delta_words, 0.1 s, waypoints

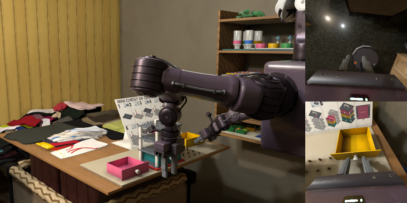R 259 510 1714, -49 63 60, 77 0 64, 36. L 62 438 1079, 0 100 0, 72 0 69, 36. Base. Camera 554, 0 17 99, 100 0 0

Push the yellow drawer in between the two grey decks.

R left 4 down 7 away 5 tipaway 0 L right 0 ccw 1 B501500500
